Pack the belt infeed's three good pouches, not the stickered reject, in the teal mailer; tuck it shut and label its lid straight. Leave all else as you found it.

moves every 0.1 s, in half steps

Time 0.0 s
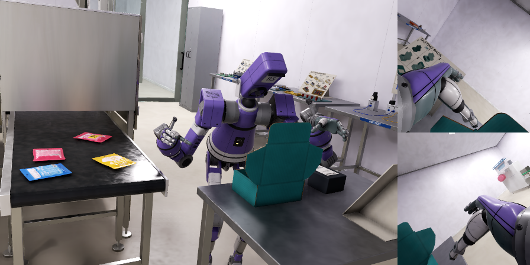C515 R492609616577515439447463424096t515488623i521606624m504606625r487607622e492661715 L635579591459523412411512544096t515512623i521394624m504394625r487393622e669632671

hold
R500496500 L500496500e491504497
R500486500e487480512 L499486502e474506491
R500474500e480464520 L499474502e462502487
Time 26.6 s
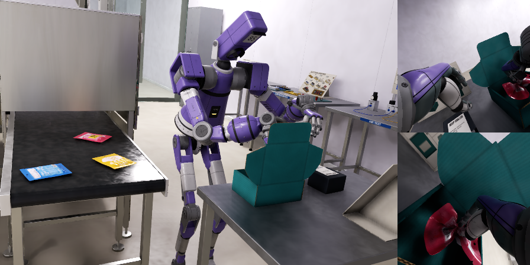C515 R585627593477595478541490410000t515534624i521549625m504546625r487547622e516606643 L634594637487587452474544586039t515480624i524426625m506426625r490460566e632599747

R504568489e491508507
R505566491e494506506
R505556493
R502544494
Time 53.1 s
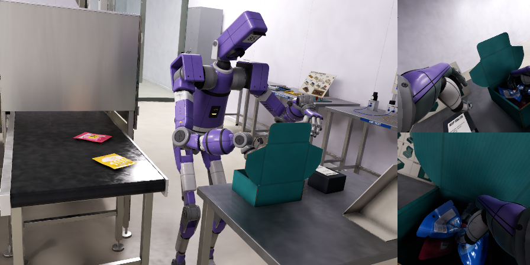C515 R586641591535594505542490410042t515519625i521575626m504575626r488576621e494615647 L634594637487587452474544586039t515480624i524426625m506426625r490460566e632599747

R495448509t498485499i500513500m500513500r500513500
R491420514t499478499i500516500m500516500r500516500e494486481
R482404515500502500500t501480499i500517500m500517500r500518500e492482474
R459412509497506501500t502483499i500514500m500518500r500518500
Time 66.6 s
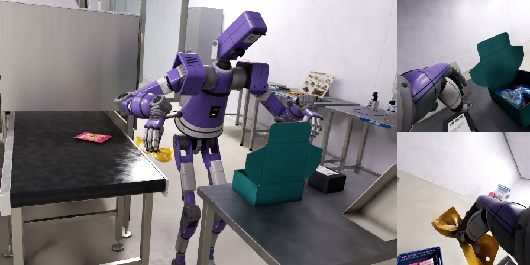C515 R469607577501592460485461409005t516525624i520542623m504547625r487547621e421586673 L634595637487587452474544586039t515480624i524426625m506426625r490460566e632599747

R611500487502482494500
R611500493502482494500
R611498499503482492500
R610498507505480491500
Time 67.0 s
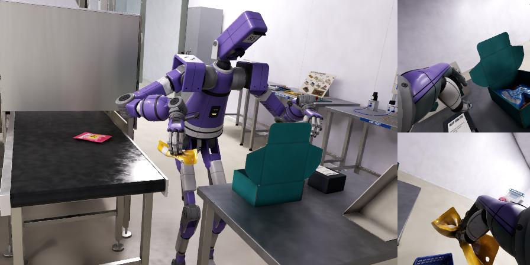C515 R493607575509592462494462407005t516525624i520542623m504547625r487547621e427586657 L634594637487587452474544586039t515480624i524426625m506426625r490460566e632599747

R612498513507480492500
R608500518509482493500
R610500524510480491500
R608502526509480493500
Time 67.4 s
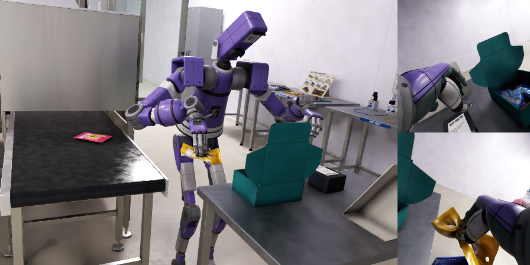C515 R514608578517593468504467406005t516525624i520542623m504547625r487547621e441595647 L634594637487587452474544586039t515480624i524426625m506426625r490460566e632599747

R608504526511480493500e577532464
R606506525513482494500e576526466
R606508525512482496500e581524469
R606508523510482495500e584522473
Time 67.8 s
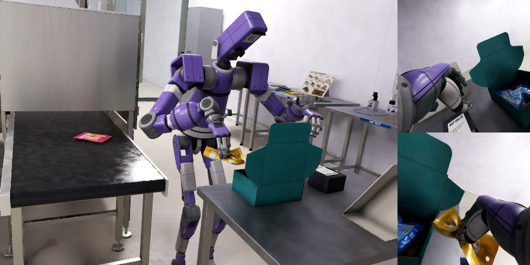C515 R540609585525595481517476405005t516525624i520542623m504547625r487547621e458602640 L634594637487587452474544586039t515480624i524426625m506426625r490460566e632599747

R608508524510480495500
R603510522512480496500
R606512523512482496500
R606512523511482498500
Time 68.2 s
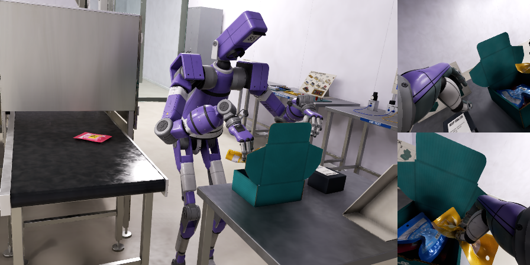C515 R564612590530595493530483406005t516525624i520542623m504547625r487547622e477605635 L633594637487587452474544586039t515480624i524426625m506426625r490460566e632599747

R601512521510482497500
R585510518510484497500
R565508515507488498500e547492493
R536502506
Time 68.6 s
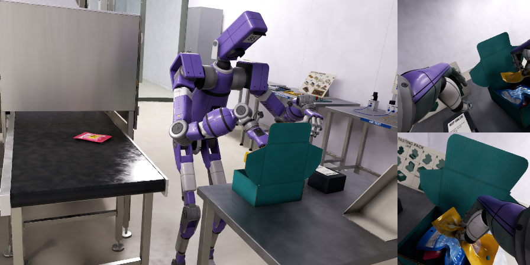C515 R581614594531595502540489409005t516525624i520542623m504547625r487547622e492604634 L634594637487587452474544586039t515480624i524426625m506426625r490460566e632599747

R512500502501498498500
hold
hold
R498500499
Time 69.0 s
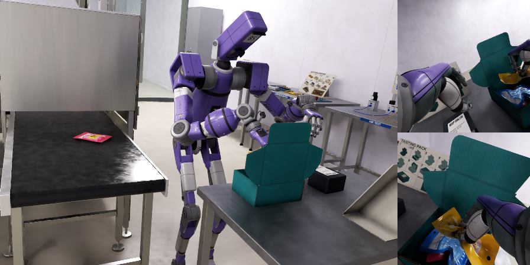C515 R584614595531595503542489410005t516525624i520542623m504547625r487547621e493604634 L634594637487587452474544586039t515480624i524426625m506426625r490460566e632599747

hold
hold
hold
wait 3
R501518496
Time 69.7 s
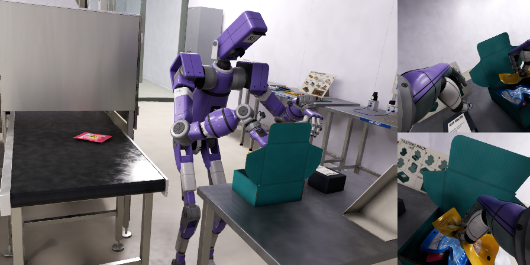C515 R584614595532595503542489410005t516525624i520543623m504547625r487547621e493604634 L634594637487587452474544586039t515480624i524426625m506426625r490460566e632599747

R503538492
R505556491
R506564489
R506568489
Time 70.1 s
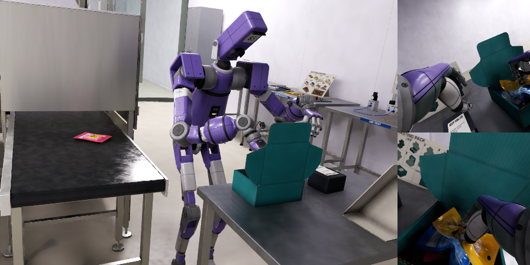C515 R585627593531595504542490410005t516525624i520543623m504547625r487547621e492607637 L634594637487587452474544586039t515480624i524426625m506426625r490460566e632599747

R504568489
R503558491t500509498
R503544492
R502524494
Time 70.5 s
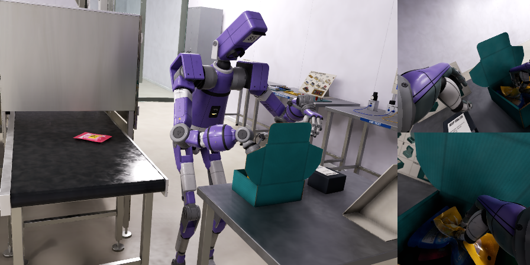C515 R586638591532595503542489410005t516525624i520543623m504547625r487547621e492610640 L634594637487587452474544586039t515480624i524426625m506426625r490460566e632599747

hold
hold
hold
hold
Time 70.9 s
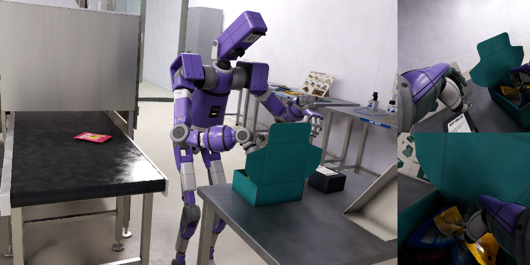C515 R586638591532595503542489410005t516525624i520543623m504546625r487547621e492610640 L634594637487587452474544586039t515480624i524426625m506426625r490460566e632599747

R500502500t500507498i500501500m500500499r500502501
Rt499502500i501513504m500511501r500508501
Rt499496500i501528504m500519501r498526502
Rt499494500i500527502m501521500r499527501
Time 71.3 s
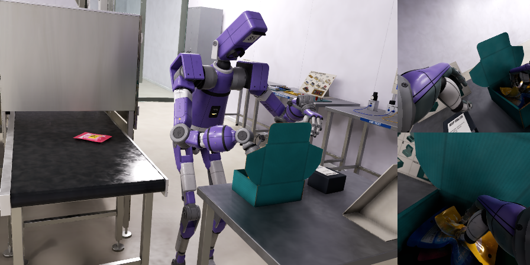C515 R586639591532595503542489410021t516524624i521559627m504560626r486563623e492610640 L634594637487587452474544586039t515480624i524426625m506426625r490460566e632599747

Rt499493500i500523499m501516499r501519500
Rt499495500i500512498m500512499r502506498
Rt499497500i500505499m500506500
Rr500500499
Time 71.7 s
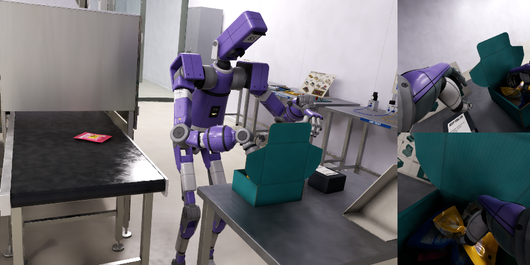C515 R586639591531595503542489410042t515518624i521575625m504574625r488574622e492610640 L634594637487587452474544586039t515480624i524426625m506426625r490460566e632599747

Ri500499500
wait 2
Rt500504500i500499500m500499500r500496500
Rt501509499i500497499m500498499r500495500
hold
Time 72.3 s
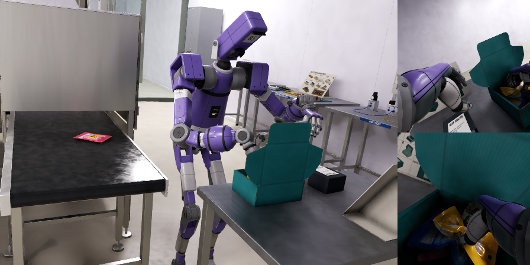C515 R586639591532595503542489410039t515520624i521574625m504573625r487572622e492610640 L634594637487587452474544586039t515480624i524426625m506426625r490460566e632599747

Rt500506499i500497500m500498500r500497500
Rt499496501i500502501m500502501r500504500
Rt499494501r500505500
R499488502t499494501
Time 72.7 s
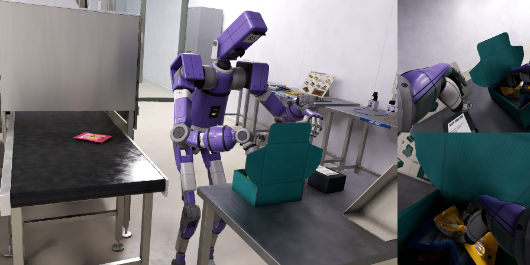C515 R586639591532595503542489410038t515520624i521573625m504574625r487573622e492610640 L634594637487587452474544586039t515480624i524426625m506426625r490460566e632599747

R495464507e495490485
R494434511t500499500
R493410514499500502500t500501500
R494396517499500504500
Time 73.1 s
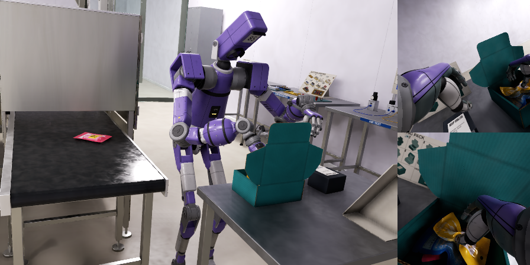C515 R585626593531595503542489410041t515518625i521574625m504575625r487575622e491607637 L633594637487587452474544586039t515480624i524426625m506426625r490460566e632599747

R497392514496500505500
R499392508493500508500
R501392504490498511500e536446458
R503390503489498513500e541438455
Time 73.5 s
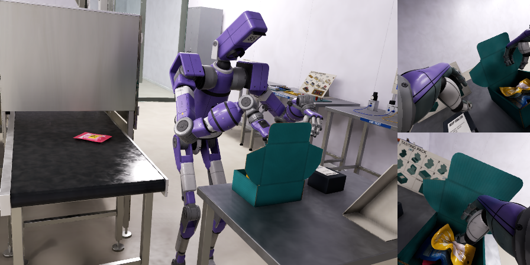C515 R584603595526596498542487410041t515519625i521574625m504575625r487575622e497599629 L634594637487587452474544586039t515480624i524426625m506426625r490460566e632599747

R504386501486500514500e547430457
R504390499486500516500
R504390499486500516500e541414462
R509400493486500514500e529402460
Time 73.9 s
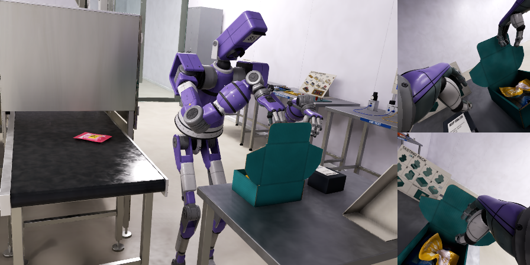C515 R584579594515598488544482412041t515519625i521574625m504575625r487575622e507583621 L634595637487587452474544586039t515480624i524426625m506426625r490460566e632599747

R518406474490500511500e520392462
R526430452492500510500e514402473
R536458434e512422485
R537480432497498501500e510438491
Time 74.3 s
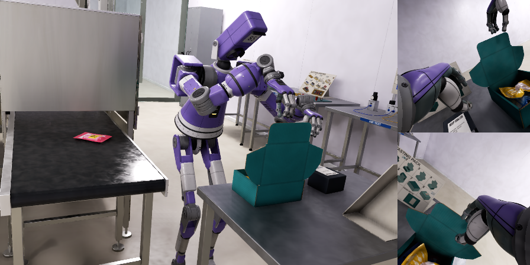C515 R590563585508598482545480413041t515519625i521574625m504575625r487575622e511562615 L634594637487587452474544586039t515480624i524426625m506426625r490460566e632599747

R528494446e506462496
R518498462e506482500
R512500479499500497500e506494502
R508502490
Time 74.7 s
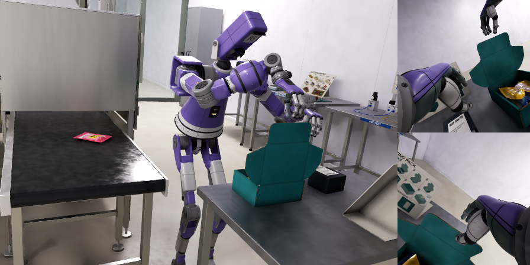C515 R594562577508598482546480414041t515519625i521574625m504575625r487575622e513556614 L634594637487587452474544586039t515480624i524426625m506426625r490460566e632599747

R504502495
R501502496
hold
hold
hold
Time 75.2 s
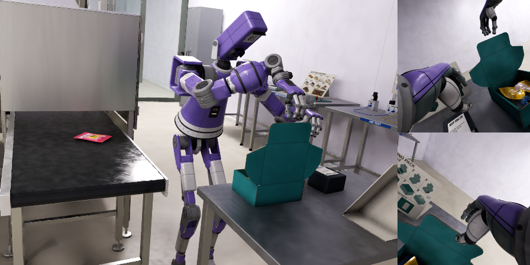C515 R595562575509598481546479414041t515519625i521574625m504575625r487575622e513556614 L634594637487587452474544586039t515480624i524426625m506426625r490460566e632599747

R500520500t500506500i500495500m500495500r500495500
R499538502
R500548500t500506500i500495500m500495500r500495500
R500542500t500505500i500495500m500495500r500495500
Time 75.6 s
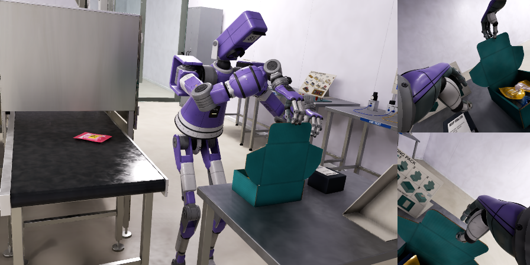C515 R595568576509598481546479414031t515524625i521570625m504570625r487570622e512560615 L634595637487587452474544586039t515480624i524426625m506426625r490460566e632599747

R500528500t500505500i500495500m500495500r500495500
Rt500505500i500495500m500495500r500495500
Rt500505500i500495500m500494500r500495500
Rt500505500i500495500m500495500r500495500
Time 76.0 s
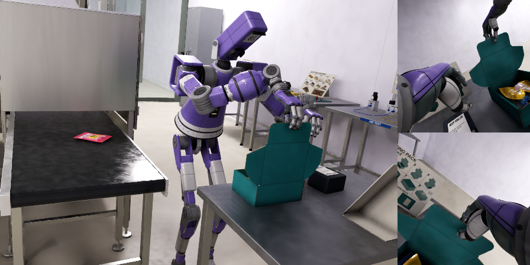C515 R595572575509598481546479414019t515530625i521564626m504564626r487564622e511562615 L634594637487587452474544586039t515480624i524426625m506426625r490460566e632599747

Rt500505500i500495500m500494500r500495500
Rt500505500i500494500m500494500r500494500
Rt500506500i500494500m500494500r500494500
R499500502498500499500t500506500i500494500m500494500r500494500
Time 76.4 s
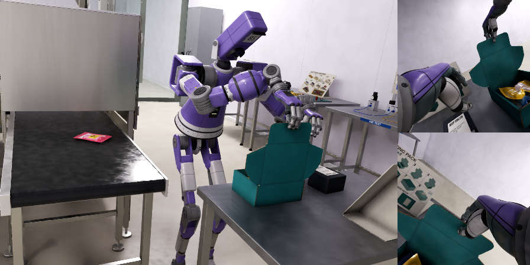C515 R595572575509598481546479414008t515535625i521558626m504557626r487558622e511562615 L634594637487587452474544586039t515480624i524426625m506426625r490460566e632599747

R497502508492500497500t500506500i500494500m500494500r500494500
R493506513486500493500t500504499i500497499m500499499r500494500
R491508520478500490500t501513495i499493497m500497498r500495500
R489512524472500488500t503524489i499488494m500495496r501496498
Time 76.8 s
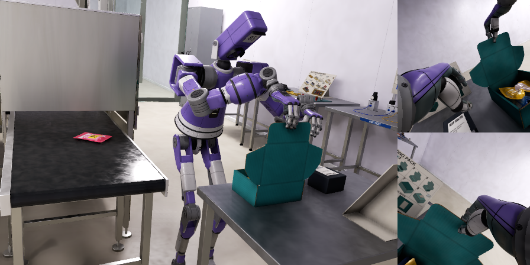C515 R594572578513595471545468416000t515539625i521553626m504553625r487553623e507566615 L634594637487587452474544586039t515480624i524426625m506426625r490460566e632599747

R487514525469500485500t504531484i499483491m501492495r501493497e460534500
R487516525469500485500t504529485r502492496
R489516524471500487500t504528486i500482492m501490496r501492496
R487518523471500485500
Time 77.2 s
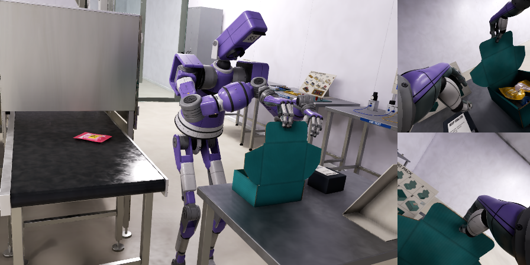C515 R591574583523584450541445427000t514541623i517554625m505554625r487553623e499573615 L634594637487587452474544586039t515480624i524426625m506426625r490460566e632599747

R487520523471500485500
R487524523469502485500
R489528519471502485500e476536513
R490536516471502485500i503481491e476534513
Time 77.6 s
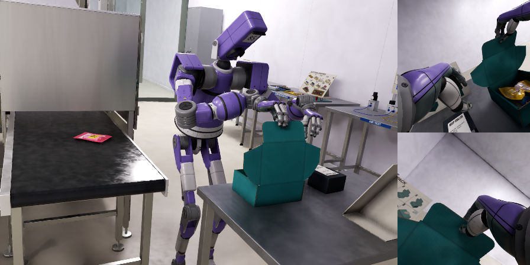C515 R589575588532567433533426441000t514541623i517554625m505553626r486553623e494581617 L633594638487587452474544586039t515480624i524426625m506426625r490460566e632599747

R491544514471502487500
R493550513472502488500
R495548507477500487500
R497540503482500491500
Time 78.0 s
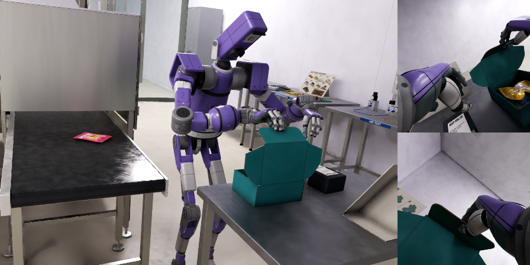C515 R588581591536550422526414457000t515541624i519553625m505553625r487552622e490588621 L633594637487587452474544586039t515480624i524426625m506426625r490460566e632599747

R499526502489500496500i501483492r502494498
hold
hold
hold
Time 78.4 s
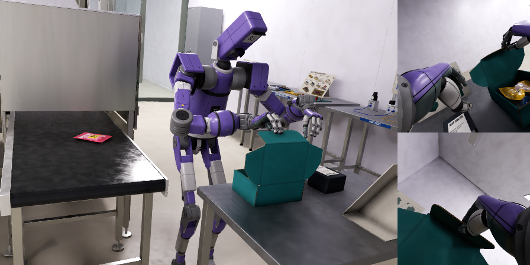C515 R588584591538543418524410464000t515540624i517552624m505552625r488551622e489590622 L633594637487587452474544586039t515480624i524426625m506426625r490460566e632599747

R498518499506504496500t502515494i502490496m500496498r500498499 Lt500499500i500501500
R497530503509508493500t500501500i500499500m500499500r499500500 Lt500493499i500504499m500503499r500500499
R496542505508506494500t500499500i500501500m500501500r500501500 Lt500498500i500502500m501502500r499500500
R496550505i499502500m500502500r500502500e500518511 Lt500495500i500502500m500503500r500500499
